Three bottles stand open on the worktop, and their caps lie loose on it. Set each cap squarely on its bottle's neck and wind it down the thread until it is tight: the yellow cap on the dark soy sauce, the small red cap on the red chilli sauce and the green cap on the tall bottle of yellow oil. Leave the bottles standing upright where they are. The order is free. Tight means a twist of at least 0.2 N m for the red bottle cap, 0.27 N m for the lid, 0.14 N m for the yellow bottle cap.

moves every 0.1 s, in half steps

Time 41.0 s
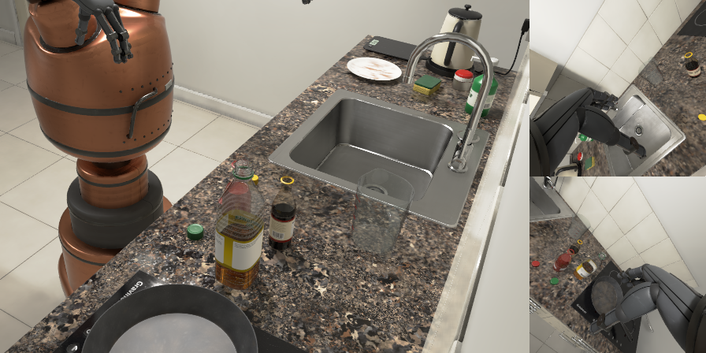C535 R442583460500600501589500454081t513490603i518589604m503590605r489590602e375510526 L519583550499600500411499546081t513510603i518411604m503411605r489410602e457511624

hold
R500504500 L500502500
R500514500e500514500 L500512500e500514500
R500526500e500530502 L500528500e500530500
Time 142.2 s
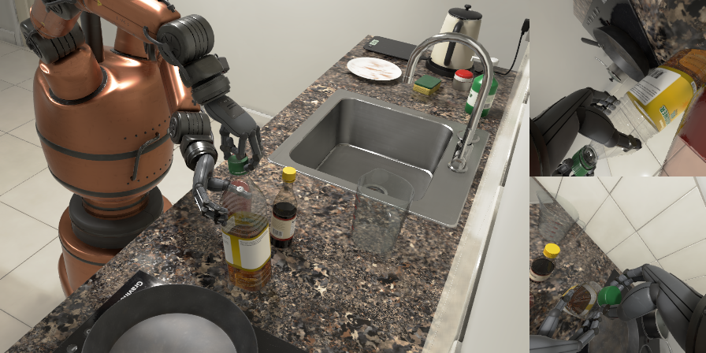C535 R500624445500600500584500446032t513516605i520560606m506561606r491534555e415572501 L499651445585517451551490585066t512500605i518422606m503422605r490424603e449617559

Rt501517496i499492498
Rt501518496i499490498m499489497
Rm500489497r500500498
Rr500500498 Lt502474499m500507500r500504501
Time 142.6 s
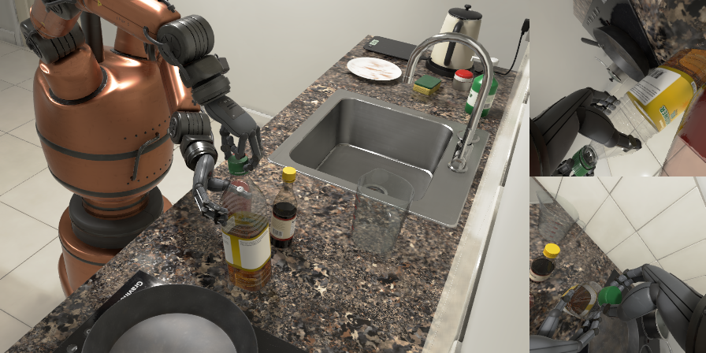C535 R500624445500600500584500446030t512517605i520559605m505560606r491534551e415572501 L499651445585517451551490585066t512500605i518422606m503422605r490424603e449617558

Rr500500498
hold
Rt500509498i499496499m500495498
Rt500501500i499500500m499500500r500500501 Li499514500r500503500
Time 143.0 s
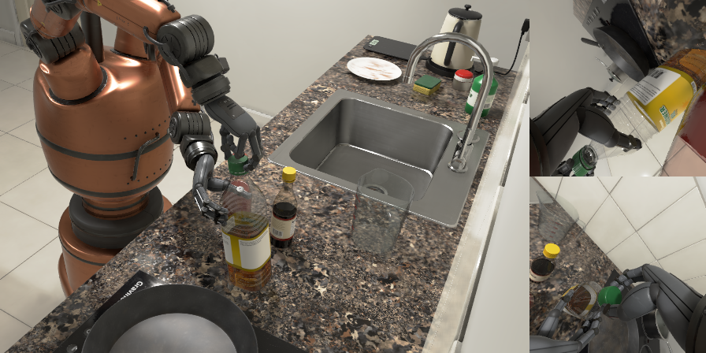C535 R500624445500600500584500446031t512517605i520560606m505561606r491534550e415572501 L499651445585517451551490585066t512500605i518422606m503422605r490424603e449617558

Rt500498500i500502500m500502500
Rt500496500i500504500m500504500
R498498500
R497498497
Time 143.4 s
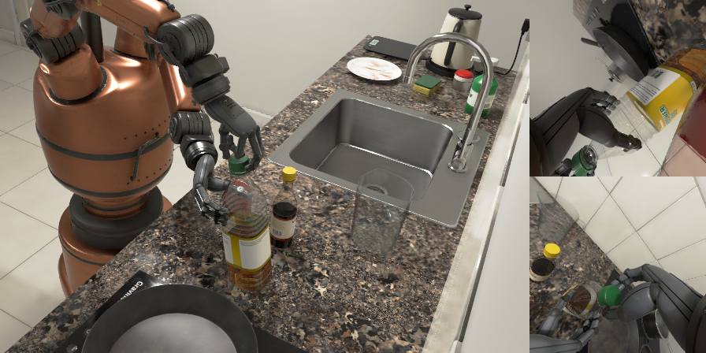C535 R500624445500600500584500446038t512513605i520563606m505565606r491534551e415572501 L499651445585517451551490585066t512500605i517421606m503422605r489424603e449617559

R497498497t500507500i500494500m500494500r500500505
R498500500t500507500i500494500m500494500
Ri500497500m500494500
Rt501509499i500495499m500496499r500500501
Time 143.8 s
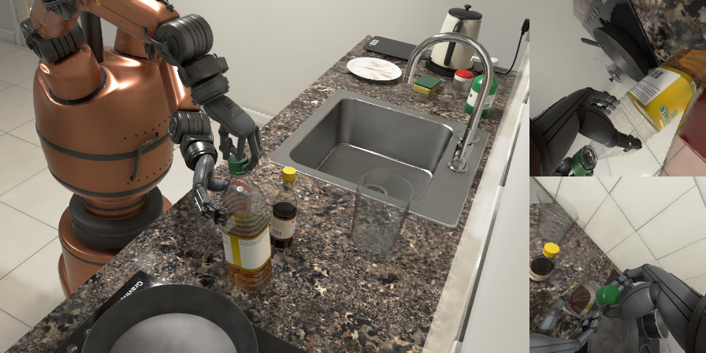C535 R499624445500600500584500446033t512516605i520561606m505561606r491534556e415572501 L499651445585517451551490585066t512500605i517422606m503422605r489424603e449617558

Rt503526492i499487496m500489495r500500498
Rt505540483i498479493m500481492
R500500500500514500500t505543479i497477492m499480491r500500497
R500500500500542500500i496476491m499478490
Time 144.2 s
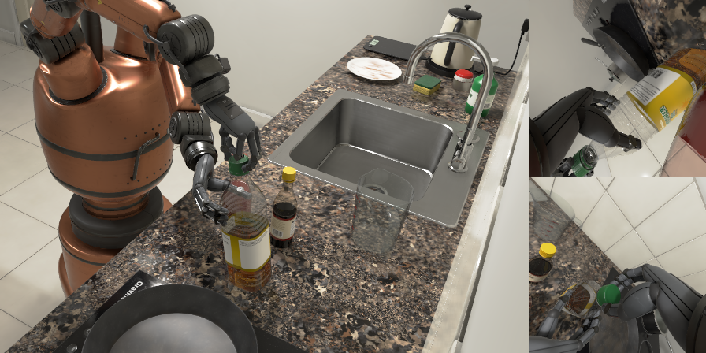C535 R499624445500600500580500440029t510519604i521560605m505560605r491534553e415571502 L499651445585517451551490585066t512500605i517421606m503422605r489424603e449617558

R500500502500556500500t506541480i496477492m499479491r500500498
R500500500500556500500t509536484i498480494m500481492r500500498
R500500500500550500500t512531488i499484495m500483494r500500498 Lt504474499
R500498500500548500500t514525492i498488497m500487495r500500498
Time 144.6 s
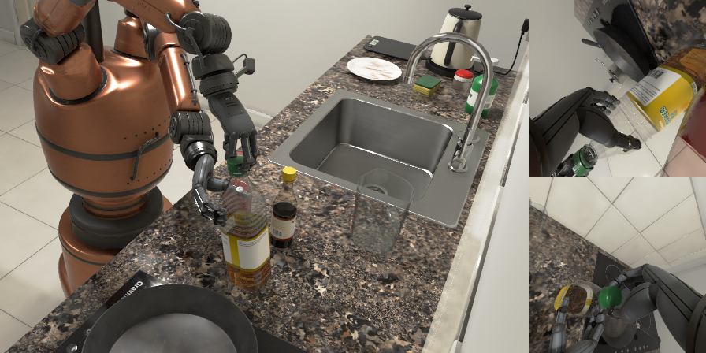C535 R500624445500600500551500414027t503520603i522557605m505561605r491534551e422568509 L499651445585517450552490585066t511500605i517421606m503421605r489423603e449618559

R500498500500538500500t516519495i497492498m500489497r500500498
R500498500500520500500t517514498i497494499m499491498r500501498
Rt516511499i497495499m499492498r500501498
Rt514511499i497496499m498492498
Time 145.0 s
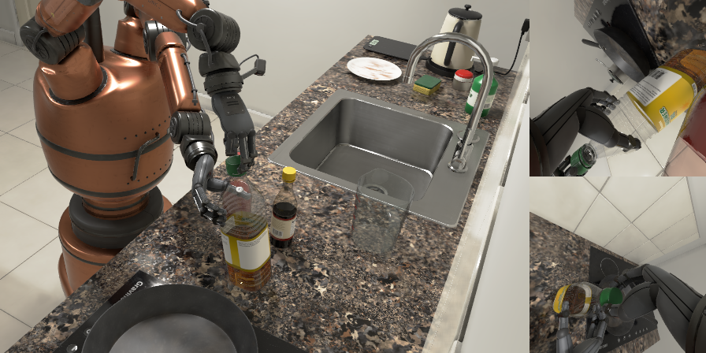C535 R500624445500600500540500408029t511518605i521557605m506562606r491535548e425569512 L499651445585517450552490585066t511500605i517421606m503421605r489423603e449618559

Rm499490497r500501499
R498500501500494500500t508518495i498494498m499487496r500501499
R498500500500480500500t509526491i498490497m499484494 Lt505475499
R498500500501468502500t509530489i498488496m499482493 Lt503487501i499508501m500504500r500502500
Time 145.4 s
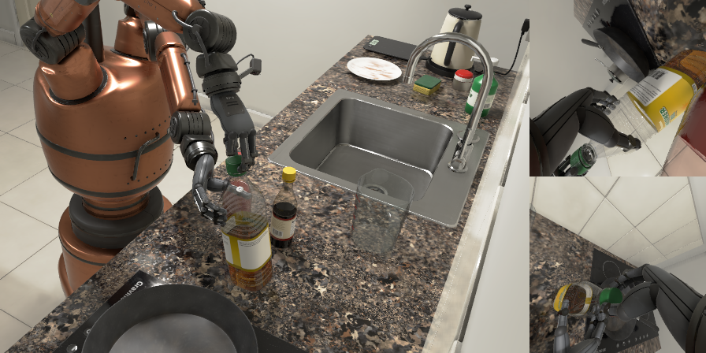C535 R500624445500600500549500413027t514519605i520557605m505561605r491536547e424568511 L499651445585517450552490585066t511500605i518421606m503421605r489423603e449618559

R498500500501464502500t507532487i498486496m499481492 Lt499500500i500501500m500501500r500500501
R498498500500472500500t505533487 L500498502t500502500i500498500m500498500r500498500
R498498500500486500500t503532487m500482493 Lt500504500i500496500m500496500r500496500
R500498502500496500500t501530489m500483494 Lt501508498i500490498m500488499r500488499
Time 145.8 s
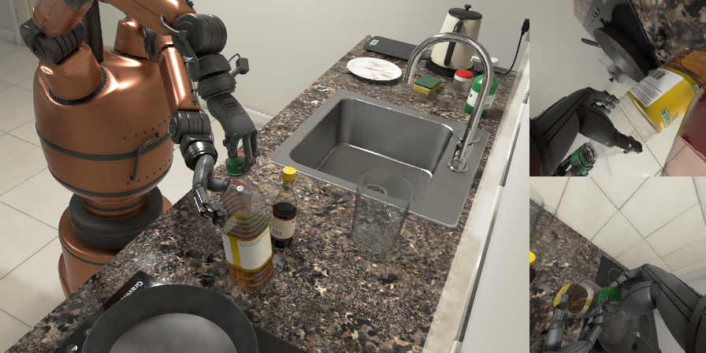C535 R499624444500600500563500422026t518520604i520557605m504560605r491536547e420569507 L499651445585518451552490585075t510504605i518417605m503417605r489419603e449617559

Rt499526491i498488496m500486495 Lt502518492i500482492m500479493r500479493
R500498502t497519495i498492498m500490497r500501499 Lt500515493i500486493m500484494r500483494
Rt496513497i499495499m501493498 L495498503t501510495m500492496
Rt495511497i499496499m501494498 L486498507
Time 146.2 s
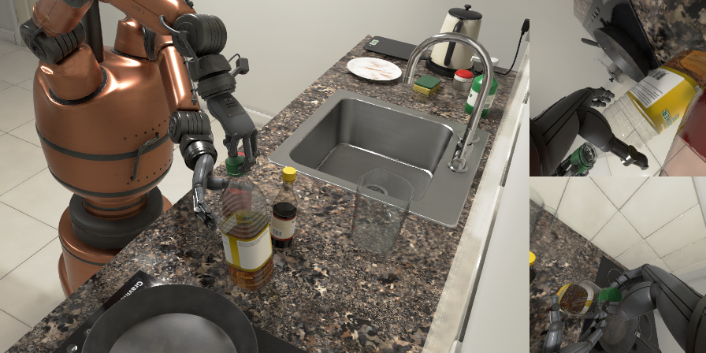C535 R500624444500600500563500422027t517519605i519557605m504560605r491537546e420569507 L499651446585518451551490585081t512520598i518402598m503400600r489401597e449616558

R500494502t495511497i500497499 L469492517m500501500
R500492500501500502500t496513497i500496499m501492498 L448488529t501500500e482412506
R502490500503500505500t498518495i499493498m500489496r500500501 L428482542
R504490499503500505500t501527491i499488497m500484494 L430466543
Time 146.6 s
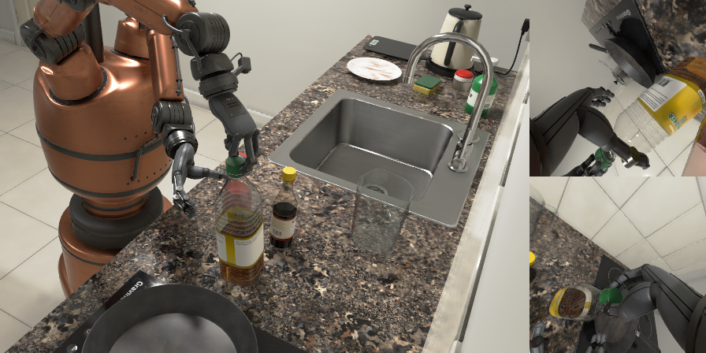C535 R500624444498600501563502422028t513519604i520557605m505561606r491537546e421570507 L489649451585517451551490585081t513520598i518401598m503401600r489400597e445599560

R506492499504500507500t503532487i498486496m500481492 L449438533
R508494500504500507500t503535485i498485495m500479491 L468426521
R510496500502500507500t503533486 L478428515
R508498500502500507500t503532487i498487495m499480491 L483446510
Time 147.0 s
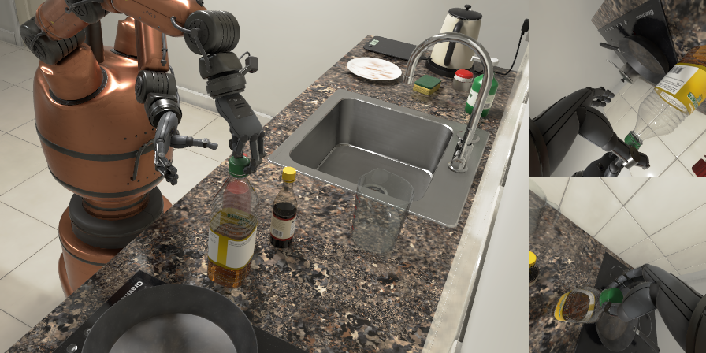C535 R502624444492600504562508422026t513520604i520556605m506561606r491537547e426575506 L480634456585517451551490585081t513520598i518401598m503401600r489400597e438583564

R504498501503500505500t502528490i498489497m499483494 L490474506
R502500500503500503500t502523493i499492498m499486495r500500499
R500502500t501516496i499496499m500489497
R498504500t500511497i499497499m500491497
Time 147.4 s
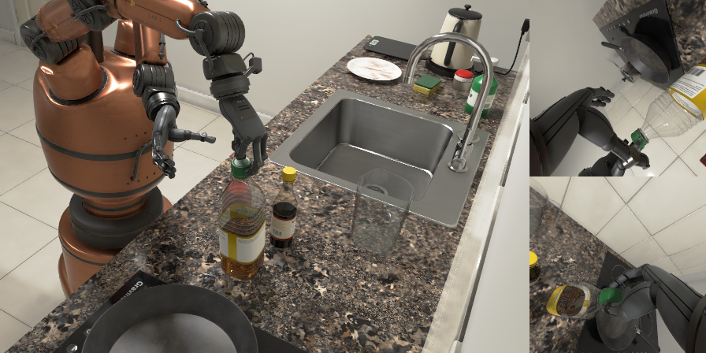C535 R502624444490599506562511423027t513519604i520556605m505562606r491537547e428578506 L479632457585518451551490585081t513520598i518401598m503401600r489400597e437581565

R498504501t500509498i499498500m500492498
R498506500m500491497 L500498500
Rt500515496i499495499m500489496r500500501
Rt501523493i499491498m500485495
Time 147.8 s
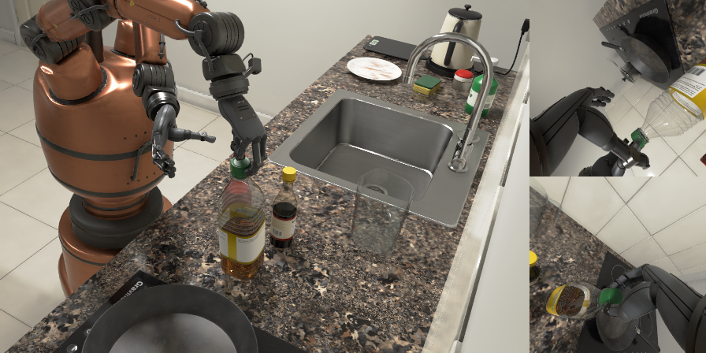C535 R502624444490599505562510423028t513519604i520556605m505561605r491537547e428578506 L479632457585518451551490585081t513520598i518401598m503401600r489400597e437581565

R500504502t502531489i499488496m499482493
Rt503535485i498486495m499480491
Rt503534486
Ri498488496m501480492
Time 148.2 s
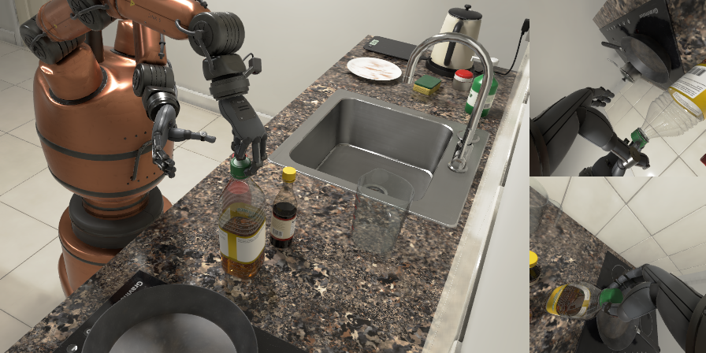C535 R502624444490599506562510423026t512520604i519555605m504561605r491537547e428578506 L479632457585518451551490585081t513520598i518401598m503401600r489400597e437581565

Rt503531488i499489497m501481493
Rt502528490i499490497m501484494
Rt501524492i499493498m500486495r500500499
Rt501519495i499495499m500488496
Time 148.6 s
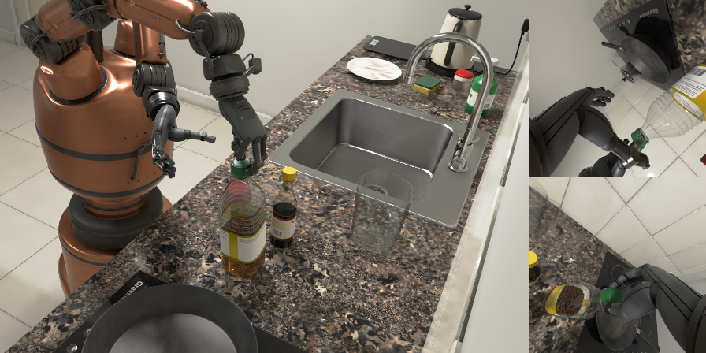C535 R502624444490599506562510422026t512519604i520556605m506561606r491537547e428578506 L479632457585518451551490585081t513520598i518401598m503401600r489400597e437581565

Rt500515496i499497499m500490497
Rt500513497
Rm499489496
Rt501518495i499495499m499487495
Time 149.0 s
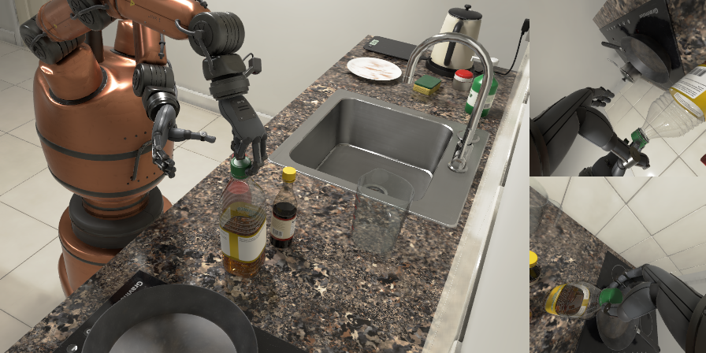C535 R502624444490599506562510422027t512519604i520556605m505561605r491537546e428578506 L479632457585518451551490585081t513520598i518401598m503401600r489400597e437581565

R501504506498500500500t501520494i499494499
R503502511497500497500
R504500515497500495500m500487496
R506500518498498493500
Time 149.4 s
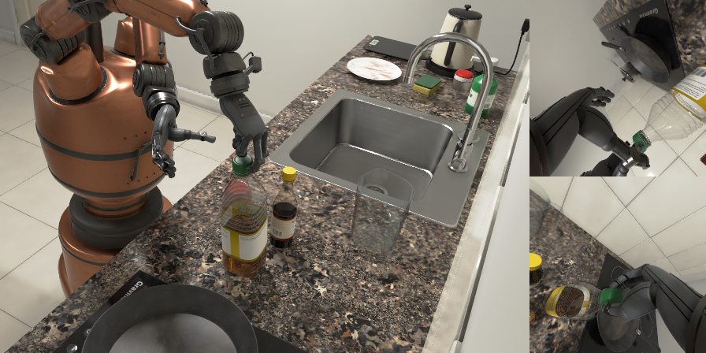C535 R503624446493600504563507422027t512519604i520556605m505561605r491537546e427575507 L479632457585518451551490585081t513520598i518401598m503401600r489400597e437581565

R507502520498498493500t501517496i499496499m500488496
R507502520498500493500t500514497i499497499m501489496
R508502518497500495500
R506502516497500495500t500516496i499496499m500488496
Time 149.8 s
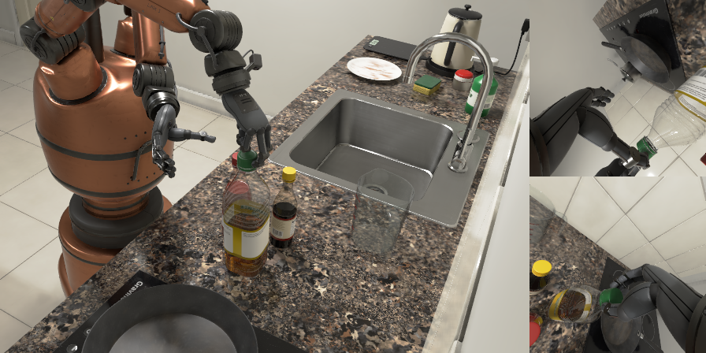C535 R505625450497600501563503423027t513519604i520556605m505561605r491537546e425571509 L479632457585517451551490585081t513520598i518401598m503401600r489400597e437581565

R505502514497500495500t500515497m500489497
R503500511497500495500t500510498i499498500m500493498
Rt500503500i500499500m500498500
Rt500499500i500501500m500501500
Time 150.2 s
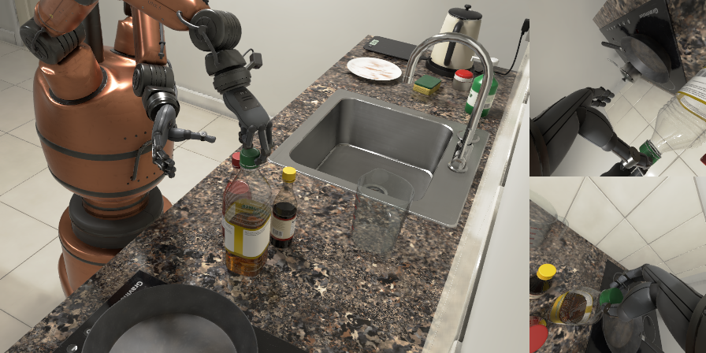C535 R506625452500600500563500423028t512518604i520557605m505562606r491537546e424568511 L479632457585517451551490585081t513520598i518401598m503401600r489400597e437581565

Rt500496500i500503500m500503500
Rt500495500i500507500m500505500
Rt500489500i500514500m500511499r500499504
Rt500492500i500515500m500508500r500497505
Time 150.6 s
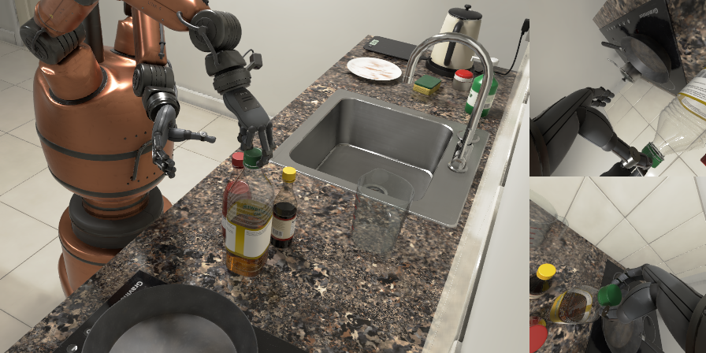C535 R506625452500600500563500423045t512511605i520567605m505570605r491536548e424568511 L479632457585518451551490585081t513520598i518401598m503401600r489400597e437581565

Ri500510500m500503500r500499505
Rt500499500i500502500m500499500r500499505
Ri500498500r500499504
Ri500497500
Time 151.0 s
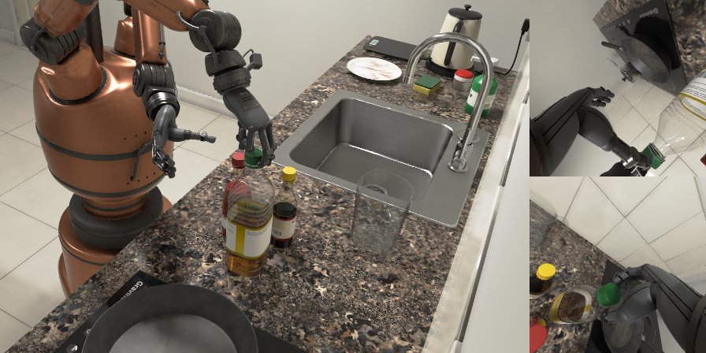C535 R506625452500600500563500423051t512508605i520572605m505571605r491534554e424568511 L479632457585518451551490585081t513520598i518401598m503401600r489400597e437581565

R500498502r500500502
R501496504
R502496507t500507500i500494500m500493500
Rt500511500i500488500m500488500
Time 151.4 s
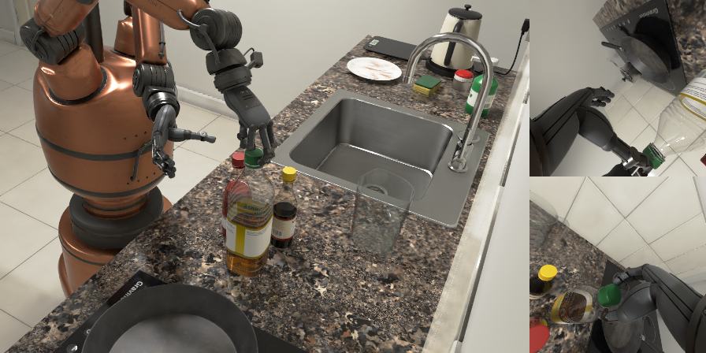C535 R506624453500600500563500423044t512511605i520568605m505568605r491534556e424568511 L479632457585518451551490585081t513520598i518401598m503401600r489400597e437581565

Rt500511500i500488500m500488500
Rt500499500i500501500m500500499
Rt501502499i500502500m500501499r500500499
Rt501512497i499498499m500497498r500500497
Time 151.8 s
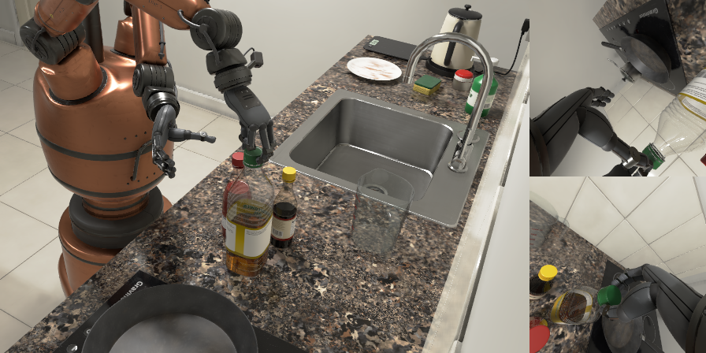C535 R506624453500600500563500423035t513516604i520564606m505564605r491534555e424568511 L479632457585518451551490585081t513520598i518401598m503401600r489400597e437581565

Rt502520495i499491498m500491497
hold
Rt501519495i499488498m500486497r500500498
Rr500500498
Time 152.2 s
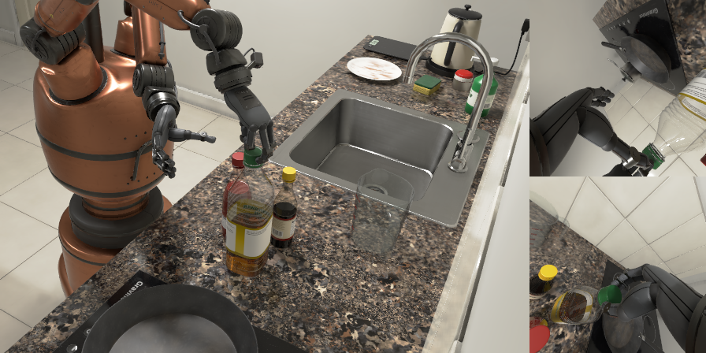C535 R506625453500600500563500423029t513520604i520562605m505563605r491534552e424568511 L479632456585518451551490585081t513520598i518401598m503401600r489400597e437581565

Rr500500498
Rt501520494r500500498
Rr500500498
Rt501515496i499493498m499492497
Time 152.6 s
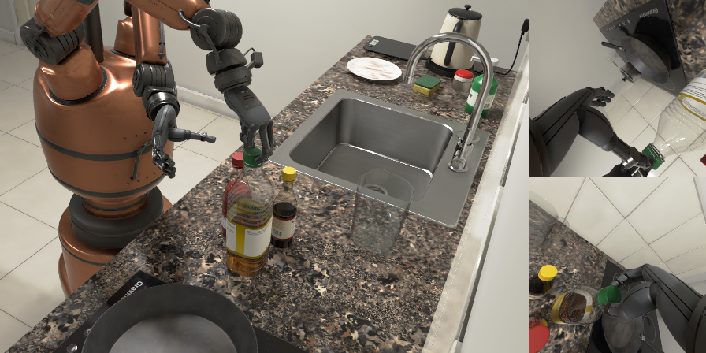C535 R506624453500600500563500423029t513519604i520560605m506561605r491534550e424568511 L479632457585518451551490585081t513520598i518401598m503401600r489400597e437581565

R500498502t500504499i500498499m500498499r500500501
Rt500499500i500501500m500501500
Rt500497500i500503500m501503500
Rt500497500i500503500m500503500
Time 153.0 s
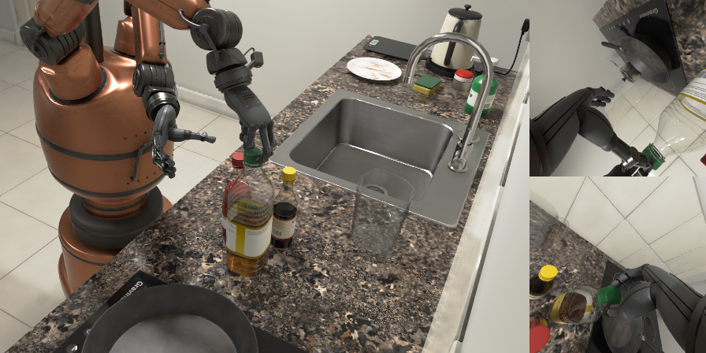C535 R506624453500600500563500423034t513517604i520563605m506564605r491534551e424568511 L479632457585518451551490585081t513520598i518401598m503401600r489400597e437581565

R497498497
R495498497t500505500i500495500m500495500r500500505
Rt500505500i500495500m500495500
R498500500m500495500
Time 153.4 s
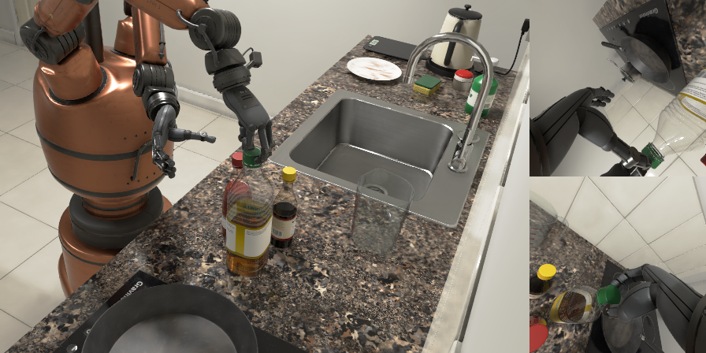C535 R505624452500600500563500423032t513517604i520561605m506562606r491534555e423568511 L479632457585518451551490585081t513520598i518401598m503401600r489400597e437581565

Rt500504499i500499499m500498499r500500501
R500498500t501513497i499495499m500495498r500500498
Rt502521494i499490498m499491497
R500500502t502522494i498489498m499489497r500500497
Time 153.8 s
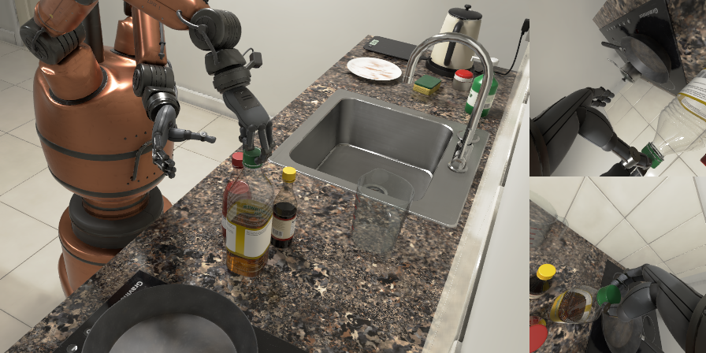C535 R506624452500600500563500423030t513519604i520561605m505562605r491534554e423568511 L479632456585518451551490585081t513520598i518401598m503401600r489400597e437581565

Ri499488498
Rr500500498
Rt501521494r500500498
Rr500500498
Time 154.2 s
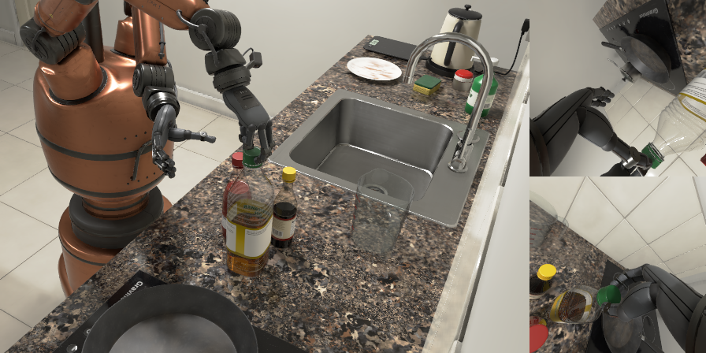C535 R506624452500600500563500423029t513519604i521560605m505561605r491534552e423568511 L479632457585518451551490585081t513520598i518401598m503401600r489400597e437581565

Rt502527490i498486496m500487495r500500498
R498498500t503535485i497482494m500483493r500501498
Rt504536484i497481494m500482493r500501498
R500494502t504537484i498480494m500481493r500501498
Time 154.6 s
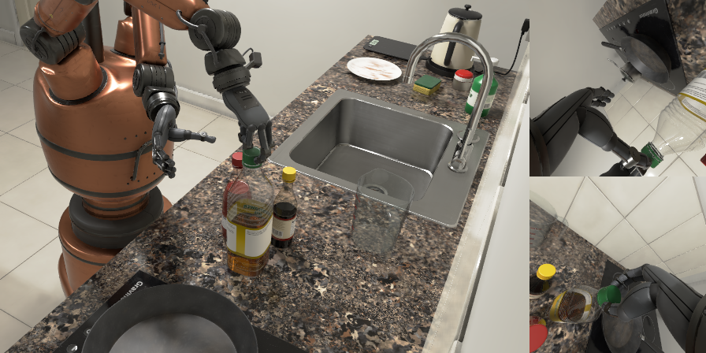C535 R505624452500600500563500423028t513520604i520560605m505561605r491535549e423568511 L479632457585518451551490585081t513520598i518401598m503401600r489400597e437581565

R500490502t504537483i498480494r500501498
R498488500
R497486495t504534486i497483495m498483494r500501499
R494486490t504529489i497485496m498485495
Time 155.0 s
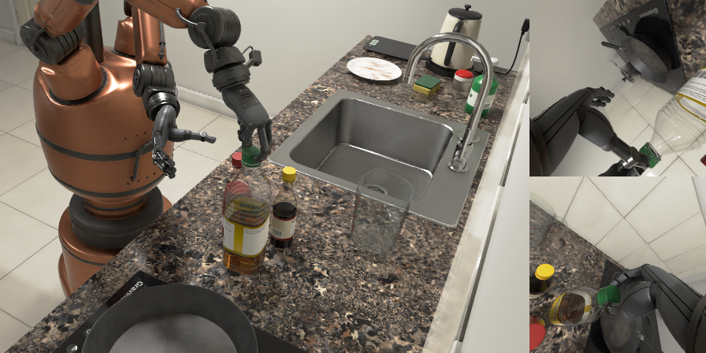C535 R505623451500600500563500423028t512520604i521560605m505561605r491536547e423568511 L479632456585518451551490585081t513520598i518401598m503401600r489400597e437581565

R491490487t504526491i498487496m499486495
R489490485t503524492i498488497m500487496
R490492483t502523493m500488496
R488494481t502522493i498489497
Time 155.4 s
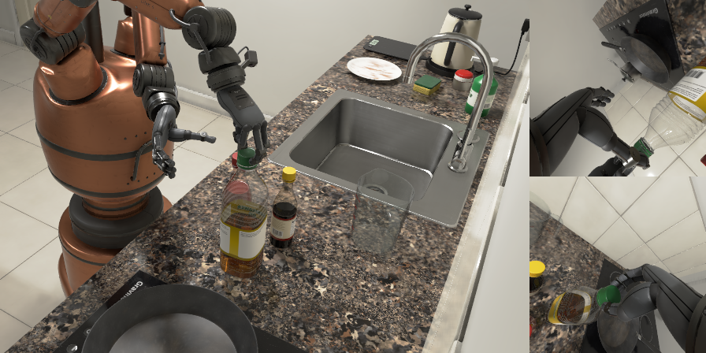C535 R503622448500600500563500423029t513519604i520560605m505561605r491536547e422569509 L479632456585518451551490585081t513520598i518401598m503401600r489400597e437581565

R488496481m500489496
R490496483t502524493i499488497m500488496
R491498487t503528490i498485496m500486495
R494500492t503531488i498484495m499484494
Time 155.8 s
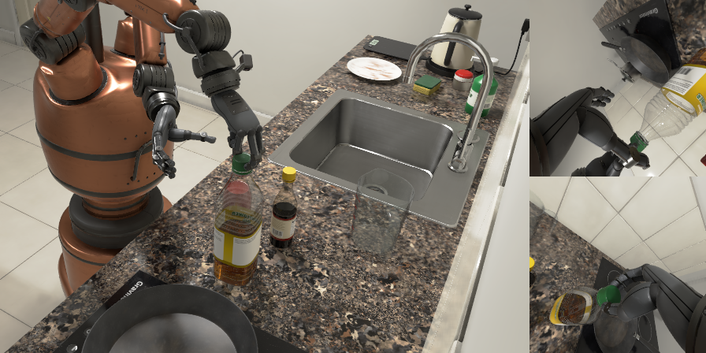C535 R501623444500600500563500423029t513519604i520560605m506561605r491536547e422570507 L479632456585518451551490585081t513520598i518401598m503401600r489400597e437581565

R495502497
R498502500
R498500500
R500500502
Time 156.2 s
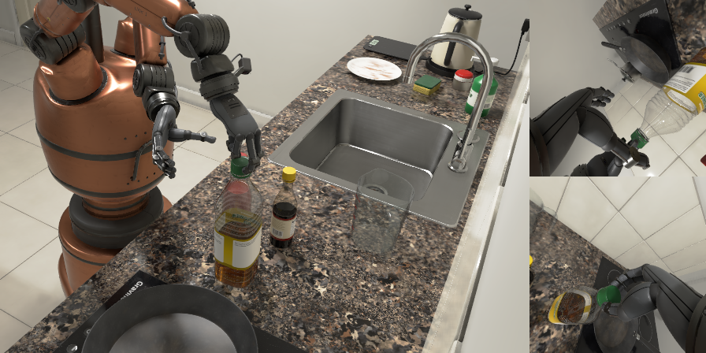C535 R501624443500600500563500423028t513520604i520560605m505561605r491536547e422570507 L479632456585518451551490585081t513520598i518401598m503401600r489400597e437581565

R500500502
hold
Rt503530489i498485496m500485495
hold
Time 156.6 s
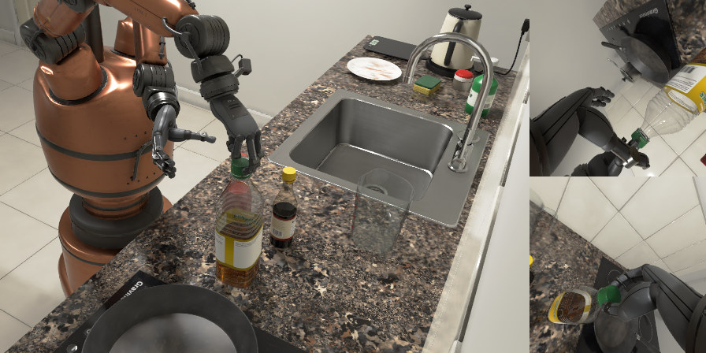C535 R501624444500600500563500423028t513520604i520560605m505561605r491536547e422570507 L479632456585518451551490585081t513520598i518401598m503401600r489400597e437581565

hold
R498502501t501521494i499489498m500490497 L487496509
Rt500506499i500497499m500497499 L475494519
R498500501t500499500i500501500m500501500 L469494525
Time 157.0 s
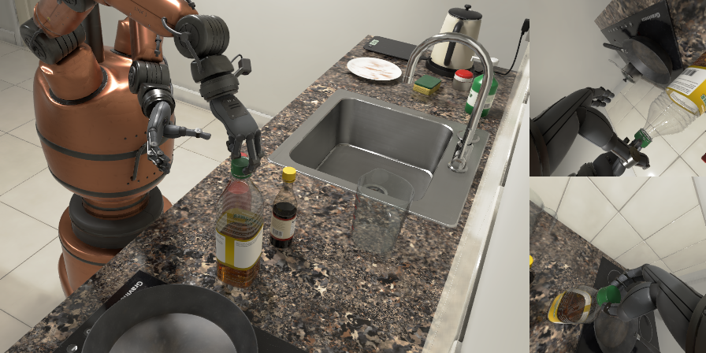C535 R501624444500600500563500423030t513518605i520561605m505562606r491536547e421570507 L476631459585517451551490585081t513520598i518401598m503401600r489400597e435579566

Rt500497500i500503500m500503500 L473498528
Rt500494500i500505500m500505500 L475500529
R500500500t500487500i500513500m500512500r500499504 L474502531e492476515
R500496500t500489500i500513500m500509500r500498505 L474502531
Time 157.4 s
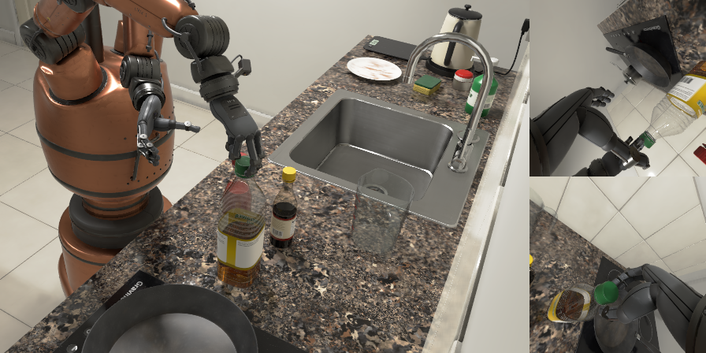C535 R501624443500600500563500423048t513510605i520570606m505570606r491536549e422570507 L470632465585518451551490585081t513520598i518401598m503401600r489400597e433573569

R500492502t500494500i500508500m500504500r500498506 L479502526
R500484502t500499500i500499500r500499505 L490502516
R500474502t500501500i500496500
R500464500 L500500502
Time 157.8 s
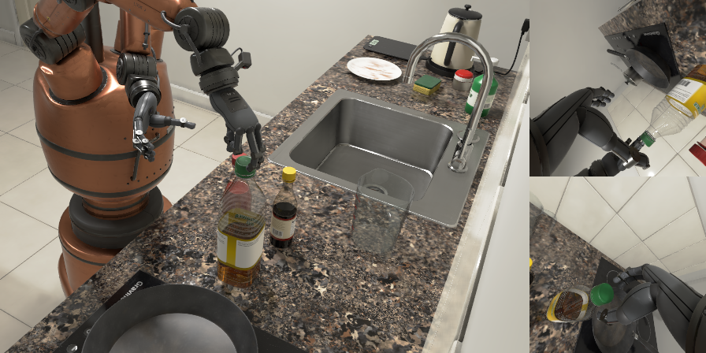C535 R501620444500600500563500423052t513507605i520572606m505572606r491534555e421570507 L468632468585517451551490585081t513520598i518401598m503401600r489400597e432571571

R498456501r500500501
R488446499500494500500
R474438498500488500500
R454440493500484500500
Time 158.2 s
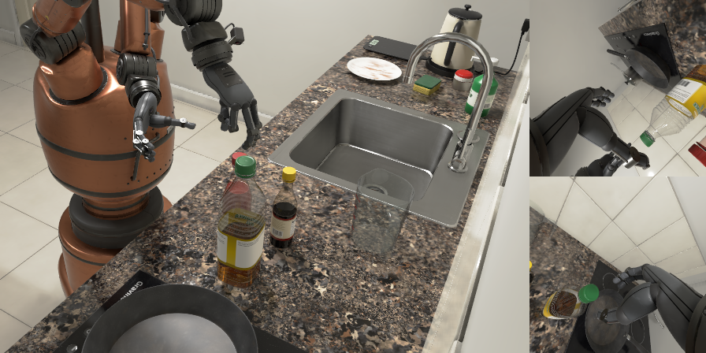C535 R497609443500600500568500426052t513507605i520571606m505572606r491534555e419568507 L468632468585518451551490585081t513520598i518401598m503401600r489400597e432571571

R447448491500478500500
R447462491500480500500
R456474494500484500500
R476486496
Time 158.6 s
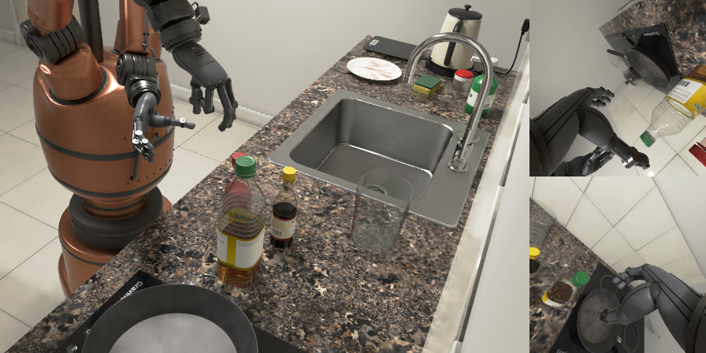C535 R487601441500600500577499436052t513507605i520571606m505572606r491534555e410564506 L468632468585517451551490585081t513520598i518401598m503401600r489400597e432571571

R492494500500496502500
hold
hold
L500498500
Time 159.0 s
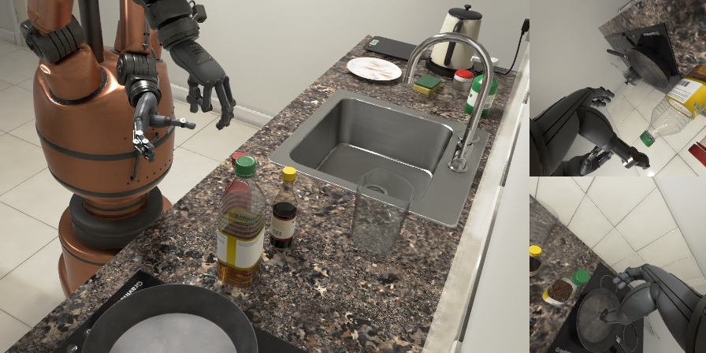C535 R487601441500600499578500437052t513507605i520571606m505572606r491534555e409563506 L468632468585518451551490585081t513520598i518401598m503401600r489400597e432571571

R500500500
hold
hold
hold
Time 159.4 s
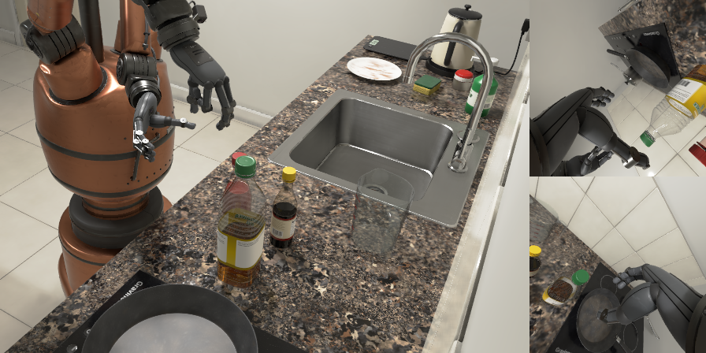C535 R487601441500600500577500437052t513507605i520571606m505572606r491534555e409564506 L468632468585518451551490585081t513520598i518401598m503401600r489400597e432571571

hold
hold
hold
hold
